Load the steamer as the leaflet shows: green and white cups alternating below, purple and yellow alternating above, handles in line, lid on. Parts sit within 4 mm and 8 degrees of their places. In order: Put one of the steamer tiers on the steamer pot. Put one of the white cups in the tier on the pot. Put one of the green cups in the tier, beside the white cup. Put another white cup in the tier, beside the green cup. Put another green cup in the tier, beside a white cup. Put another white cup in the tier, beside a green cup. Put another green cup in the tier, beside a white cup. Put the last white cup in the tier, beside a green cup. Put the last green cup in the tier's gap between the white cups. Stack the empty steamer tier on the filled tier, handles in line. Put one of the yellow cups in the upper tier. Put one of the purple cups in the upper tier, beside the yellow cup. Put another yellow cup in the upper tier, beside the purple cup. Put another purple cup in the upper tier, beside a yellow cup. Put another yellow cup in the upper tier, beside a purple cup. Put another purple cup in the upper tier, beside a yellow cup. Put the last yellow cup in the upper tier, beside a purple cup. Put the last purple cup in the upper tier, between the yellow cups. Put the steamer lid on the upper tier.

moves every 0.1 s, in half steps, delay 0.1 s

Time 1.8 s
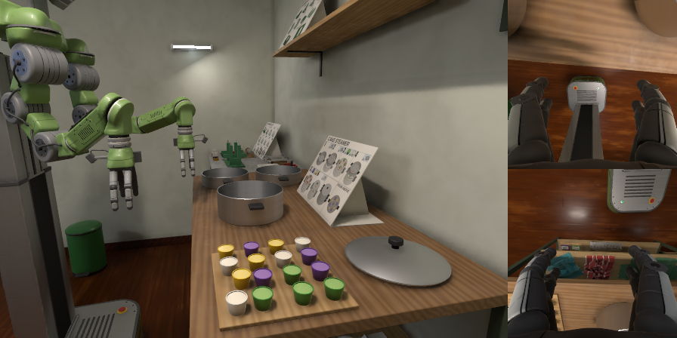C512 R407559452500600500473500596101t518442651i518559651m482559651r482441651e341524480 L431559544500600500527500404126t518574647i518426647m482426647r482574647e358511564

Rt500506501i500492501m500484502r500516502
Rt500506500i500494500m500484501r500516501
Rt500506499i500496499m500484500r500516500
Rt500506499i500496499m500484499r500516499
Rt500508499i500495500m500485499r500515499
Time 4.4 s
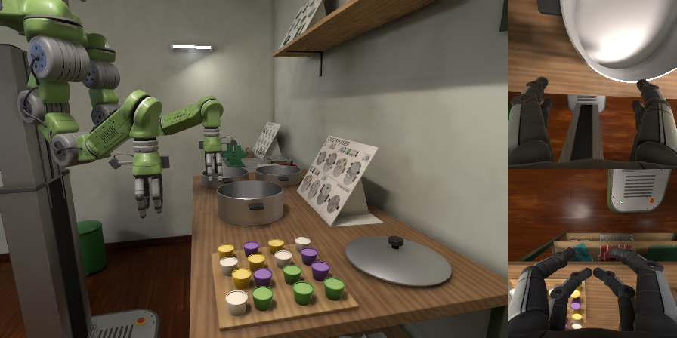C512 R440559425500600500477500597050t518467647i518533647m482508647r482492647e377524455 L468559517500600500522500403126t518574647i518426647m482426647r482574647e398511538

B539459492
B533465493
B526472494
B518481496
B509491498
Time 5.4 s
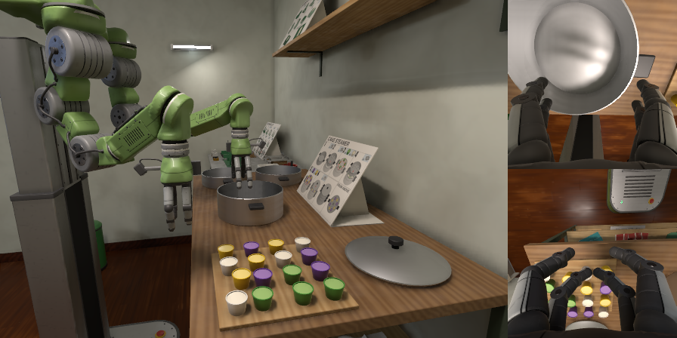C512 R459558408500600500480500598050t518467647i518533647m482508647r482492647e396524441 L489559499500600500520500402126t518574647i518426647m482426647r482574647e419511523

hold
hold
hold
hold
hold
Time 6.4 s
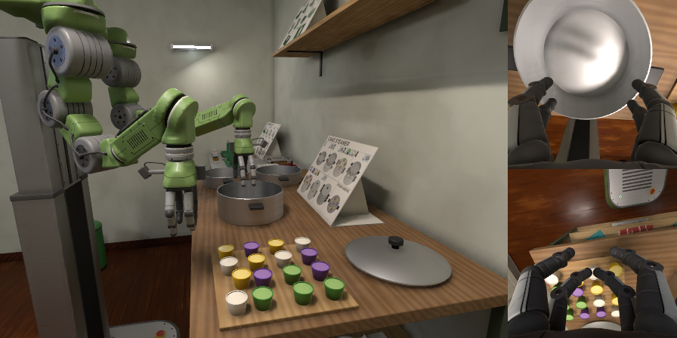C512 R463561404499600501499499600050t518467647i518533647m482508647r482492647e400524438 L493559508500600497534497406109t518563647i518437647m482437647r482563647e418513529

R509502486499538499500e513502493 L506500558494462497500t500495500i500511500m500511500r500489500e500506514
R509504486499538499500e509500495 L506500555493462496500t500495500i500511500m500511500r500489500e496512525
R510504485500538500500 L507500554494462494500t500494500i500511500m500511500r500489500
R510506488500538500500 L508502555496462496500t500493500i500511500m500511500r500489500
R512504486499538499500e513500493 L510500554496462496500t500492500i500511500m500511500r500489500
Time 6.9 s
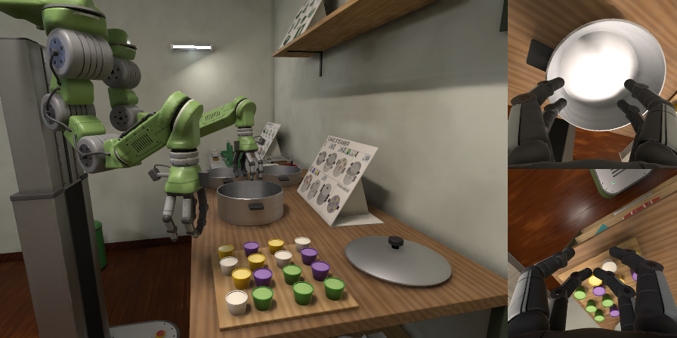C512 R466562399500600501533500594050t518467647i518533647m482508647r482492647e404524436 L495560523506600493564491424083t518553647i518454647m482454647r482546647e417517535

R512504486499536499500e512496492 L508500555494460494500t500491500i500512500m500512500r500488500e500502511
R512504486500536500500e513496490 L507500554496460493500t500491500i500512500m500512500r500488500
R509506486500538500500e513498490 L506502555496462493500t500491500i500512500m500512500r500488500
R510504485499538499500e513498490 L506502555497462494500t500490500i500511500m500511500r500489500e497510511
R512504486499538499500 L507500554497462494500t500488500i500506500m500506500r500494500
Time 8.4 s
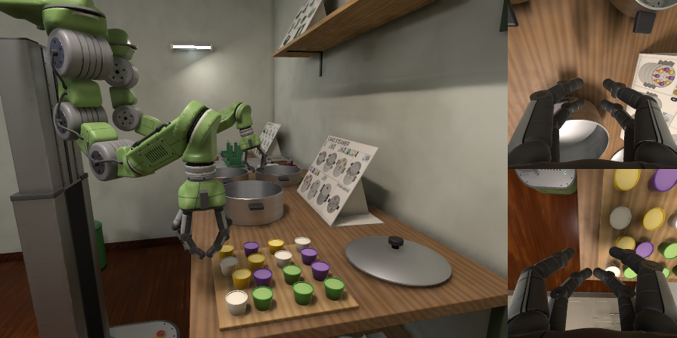C512 R476567388500600500597500523050t518467647i518533647m482508647r482492647e415527428 L504561564527596504595472515028t518523646i518478646m482478646r482522646e414523547

R510504485499536499500 L509500553504462493500
R512502486501538499500 L507502554504462493500
R512504486501538499500 L507502554504462493500
R512504486499538499500 L509502553504462493500
R512504486499538499500 L507504551504460493500
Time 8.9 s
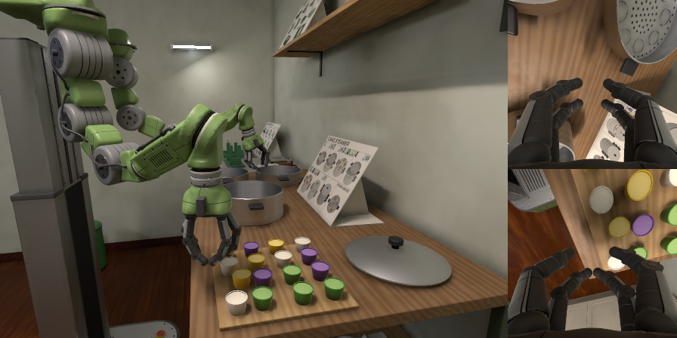C512 R480569383500600500599500485050t518467647i518533647m482508647r482492647e419529424 L507562580529594517581466549029t518523646i518478646m482478646r482522646e417523550

R510504488500538500500 L509504553504460493500
R509504486500536500500 L510504554506462494500
R510504485500536500500 L511506564506464494500
R512504483499538499500 L512508574506466494500
R513506482499538499500 L512512574504478496500
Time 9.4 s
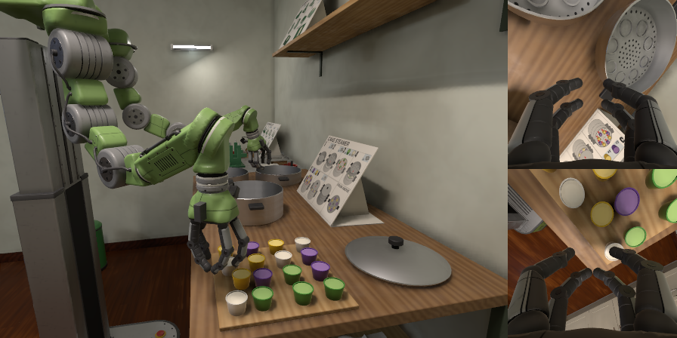C512 R484570379500600500588501453050t518467647i518533647m482508647r482492647e423530421 L511564595525592531557460571029t518523646i518478646m482478646r482523646e423521554

R516508479499534499500e516492488 L510516565501490499500
R522510474500524500500e525488479 L504516545e511484517
R526510470500512500500 L502510523
R522508474 L498506507
R513504482
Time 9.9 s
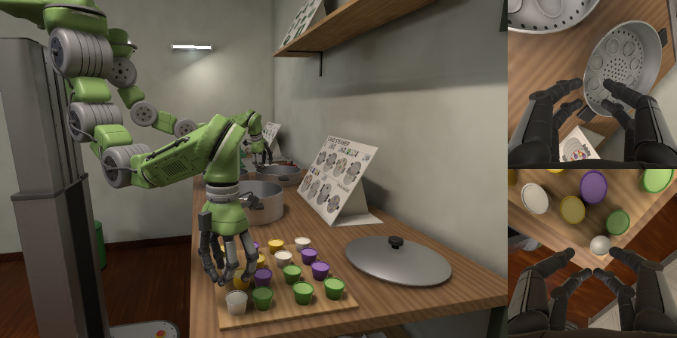C512 R490573373499600500576501434050t518467647i518533647m482508647r482492647e429527416 L513568607523591534552459575029t518523646i518478646m482478646r482523646e426518559

R503502492e506496497 Le503508500
R499498499499500499500
hold
hold
hold
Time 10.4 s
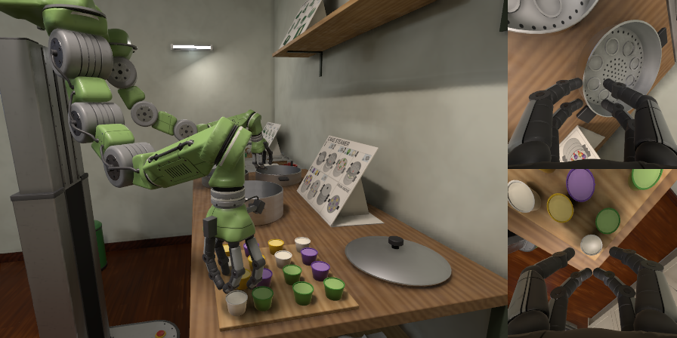C512 R491574371500600500575500434050t518467647i518533647m482508647r482492647e430527415 L513567607524591534552459575029t518523646i518478646m482478646r482523646e426519559

hold
hold
hold
hold
L496520501
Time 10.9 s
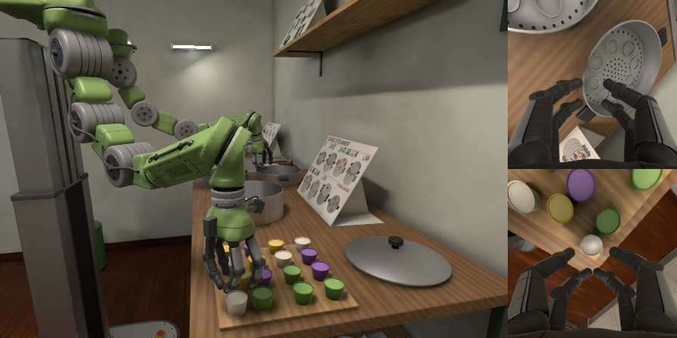C512 R491574371500600500576500434050t518467647i518533647m482508647r482492647e430527415 L513567607524591534552459575029t518523646i518478646m482478646r482523646e426519559

L496544501
L496560501501500501500
L499560501
L497554500
L497542500
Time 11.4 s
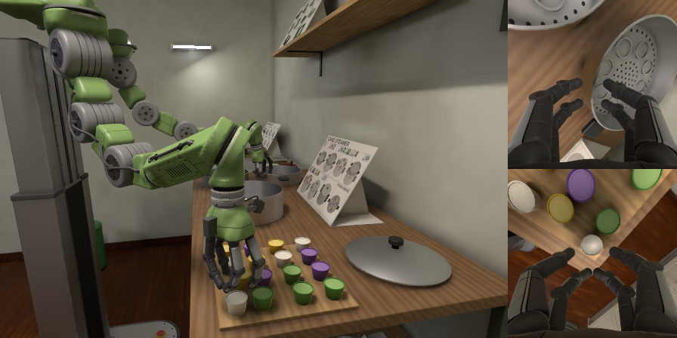C512 R491574371500600500576500434050t518467647i518533647m482508647r482492647e430527415 L513581608523591534552459575029t518523646i518478646m482478646r482523646e426521559

L496528498
L497516500
L497506500
hold
hold
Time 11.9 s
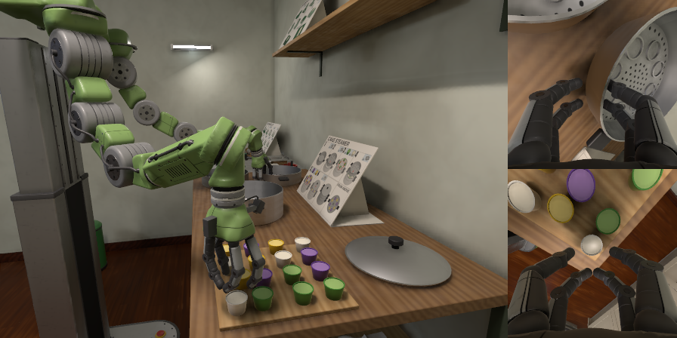C512 R491574371500600500576500434050t518467647i518533647m482508647r482492647e430527415 L513586607523591534552458575029t518523646i518478646m482478646r482522646e426522559

L499498501
Lt500498500i500502500m500502500r500498500
Lt500496500i500505500m500505500r500495500
Lt500496500
Lt500496500i500505500m500505500r500495500
Lt500496500i500505500m500505500r500495500
Lt500496500i500505500m500505500r500495500
Lt500496500i500505500m500505500r500495500
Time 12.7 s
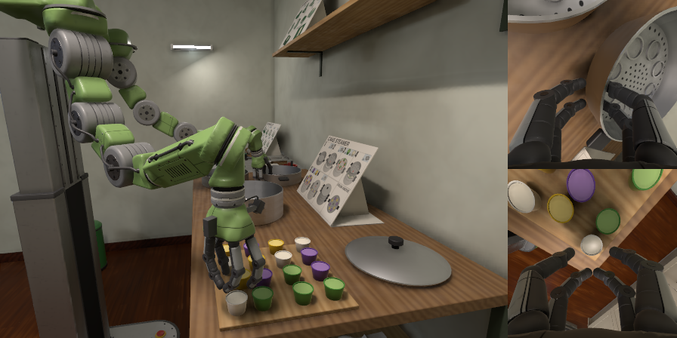C512 R491574371500600500576500434050t518467647i518533647m482508647r482492647e430527415 L513586607523591534552458575016t518517646i518484646m482484646r482516646e426522559

Lt500496500i500505500m500505500r500495500
Lt500496500i500505500m500505500r500495500
Lt500496500i500505500m500505500r500495500
Lt500501500i500505500m500505500r500495500
Li500505500m500501500r500500499
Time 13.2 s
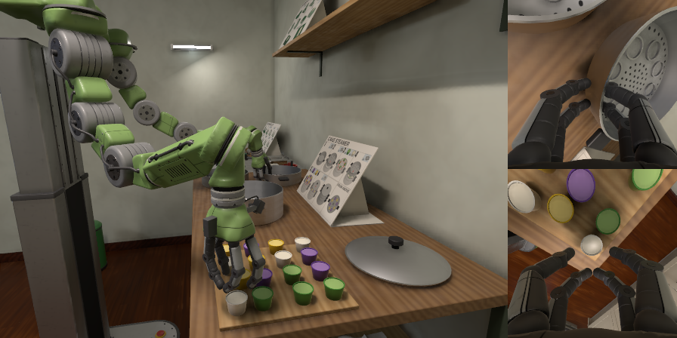C512 R491574371500600500576500434050t518467647i518533647m482508647r482492647e430527415 L513586608523591534552458575004t518512647i518492647m482491647r482510647e426522559

Lt500490496i500512494m500513494r500487494
Lt500480491i500524485m500526485r500473485
L497496500t500477488i500528481m500530481r500468480
L497480497t500477488i500529481m500530481r500468480
L495460491t500476486i500532478m500533478r500465477
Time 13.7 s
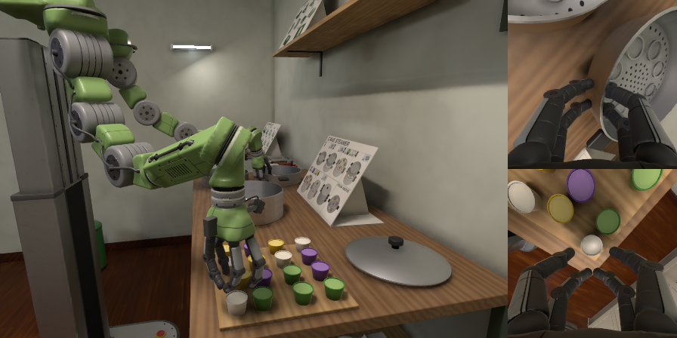C512 R491574371500600500576500434050t518467647i518533647m482508647r482492647e430527415 L513586607523591534552459575000t518511646i518495646m482493646r482508646e426522559

L491438473
L484426451
L478424427i500531478
L474432412
R497500500 L471446403503498497500
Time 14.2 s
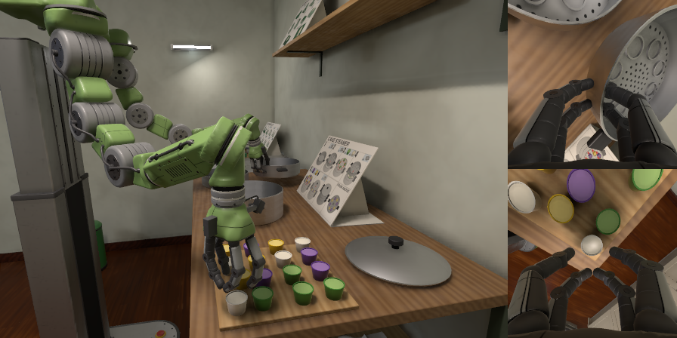C512 R491574371500600500576500434050t518467647i518533647m482508647r482492647e430527415 L509569593523591533552460575000t518510646i518495646m482493646r482508646e420524552

L472454400
L473462399503498500500
L472466397503498500500
L470470396
L469474394
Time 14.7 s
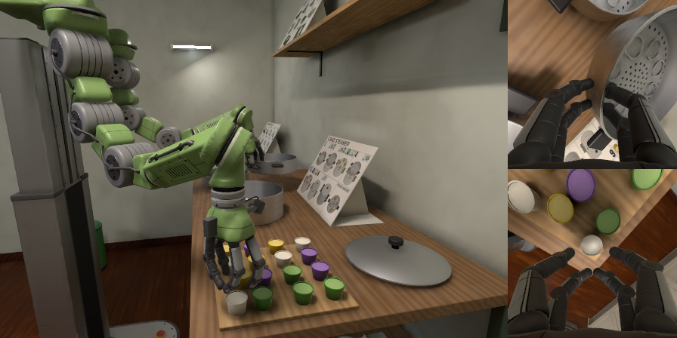C512 R491574371500600500576500434050t518467647i518533647m482508647r482492647e430527415 L501560566522591534551459576000t518510646i518495646m482493646r482508646e413526541

L469476394501498499500
L469476394
L470478396
L469478394503498497500
L469478394
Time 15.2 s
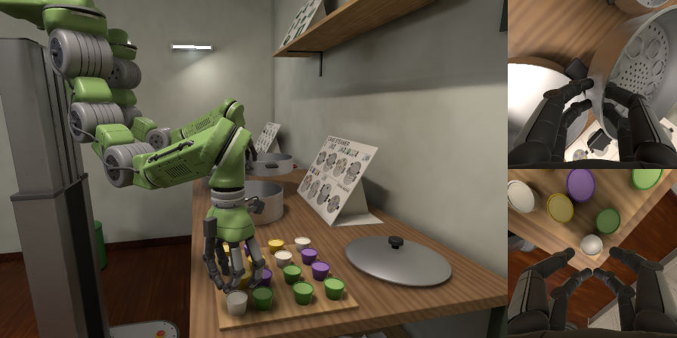C512 R491574371500600500576500434050t518467647i518533647m482508647r482492647e430527415 L493555538522591534550460576000t518510646i518495646m482493646r482508646e409526532

L469480394
L469482394503498500500
L467482393
L469484394
L469488394
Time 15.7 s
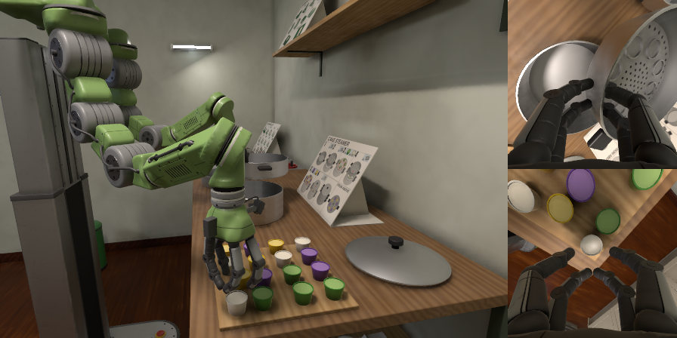C512 R491574371500600500576500434050t518467647i518533647m482508647r482492647e430527415 L485552510521591535550459577000t518510646i518495646m482493646r482508646e408522521

L469494394
L469500397500498497500
L474510417e498486463
L480518441
L488520467
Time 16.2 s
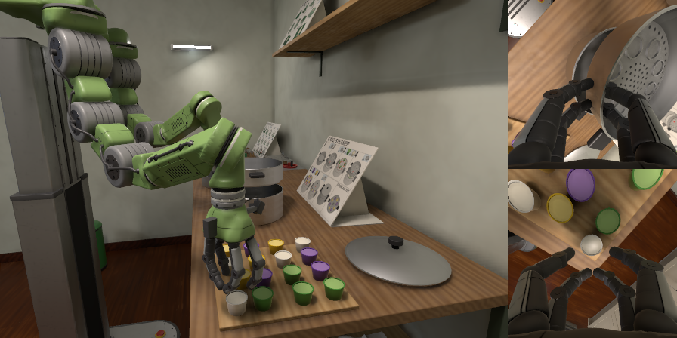C512 R491574371500600500575500434050t518467647i518533647m482508647r482492647e430526415 L479554487521591535549460578000t518510646i518495646m482493646r482508646e408518512

L492516488
L496506498
hold
L499496501503500497500
L499496501504500496500
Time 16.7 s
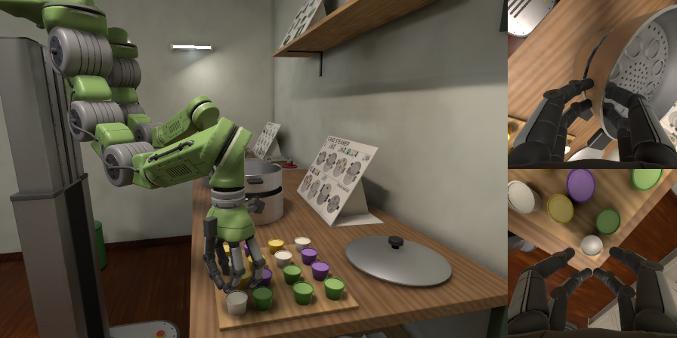C512 R491574371500600500576500434050t518467647i518533647m482508647r482492647e430526415 L478556485521592534549460578000t518510646i518495646m482493646r482508646e407520511

hold
L496496501
L497498503
L499510501506502497500
L500522503506504497500
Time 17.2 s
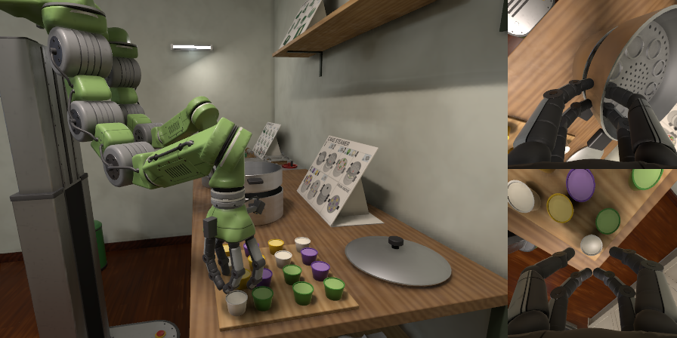C512 R491574371500600500576500434050t518467647i518533647m482508647r482492647e430526415 L479557485522591535549458577000t518510646i518494646m482493646r482508646e407521511

L499522501
L499516501
L497510500
L496508501
hold
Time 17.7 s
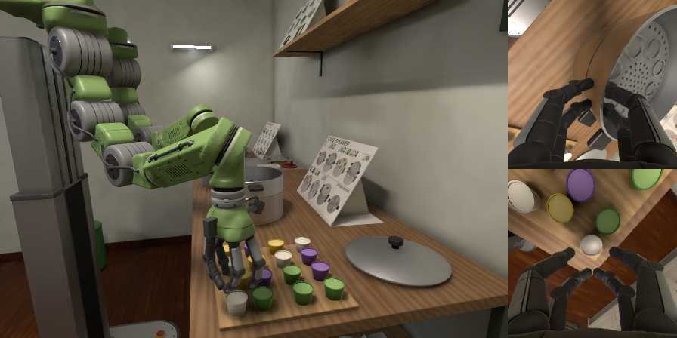C512 R491574371500600500576500434050t518467647i518533647m482508647r482492647e430526415 L479563485522591536550458576000t518510646i518495646m482493646r482508646e407523511

Lr500465476
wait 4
L497496503
hold
L497496503504500499500
hold
hold
L497498503500500500500t501481490i500524485m500525485r500472483
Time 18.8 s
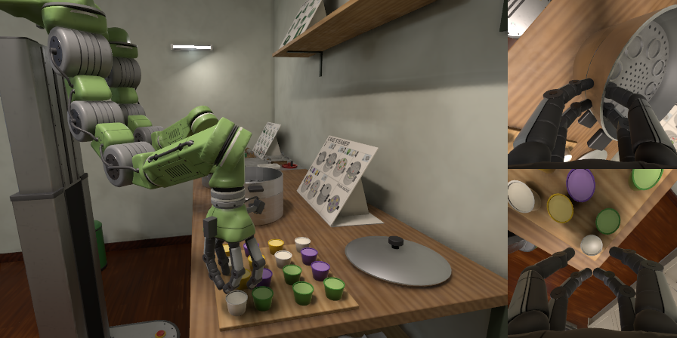C512 R491574371500600500576500434050t518467647i518533647m482508647r482492647e430526415 L479563485522591536550458576000t518510646i518495646m482493646r482508646e407523511

Lt500493497i500509496m500509496r500490495
Lt500501500i500499500m500499500r500501500
Lt500501500i500499500m500499500r500501500
Lt500502500i500498500m500498500r500502500
Lt500502500i500498500m500498500r500502500
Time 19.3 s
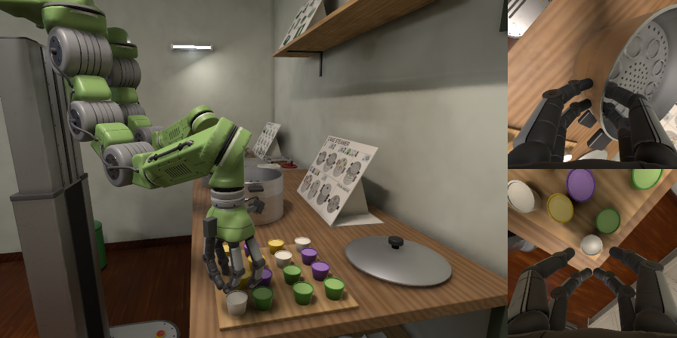C512 R491574371500600500576500434050t518467647i518533647m482508647r482492647e430526415 L479563486522591536550458576003t518512646i518493646m482491646r482510647e407523511

Lt500506500i500492500m500493500r500507500
Lt500511500i500486500m500486500r500512499
L497500500t500509500m500488500
Lt500504500r500507500
Li500496500
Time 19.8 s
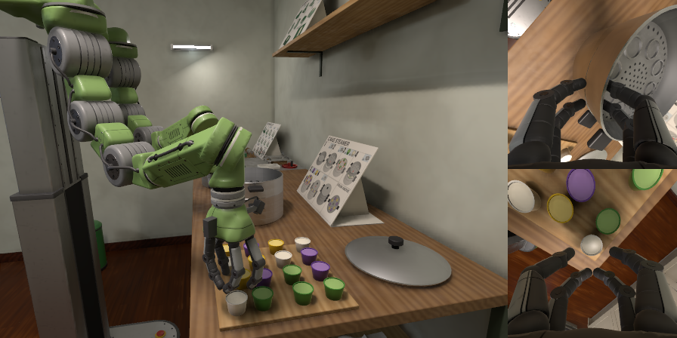C512 R491574371500600500576500434050t518467647i518533647m482508647r482492647e430526415 L479563485522591536550458576027t518523646i518480646m482479646r482521646e407523511

hold
L497494503
L497474503
L497448506
L501416513499504499500
